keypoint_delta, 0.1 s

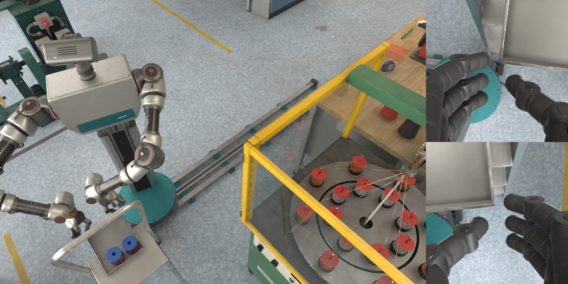R -730 1467 597, 5 97 -22, -78 -10 -62, 16, tips 0 -18 145, 23 16 146, 0 16 146, -23 16 146. L -576 1467 722, 21 97 -9, -75 10 -65, 16, tips 0 18 145, 23 -16 147, 0 -16 147, -23 -16 147. Base. Camera 2277, -4 79 61, 100 5 0

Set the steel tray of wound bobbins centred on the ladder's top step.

R509505488496500498503500504t500500500i500501500m500501500r500500500 L510505489500500500500500500t500500500i500500500m500500500r500500500 B500500500
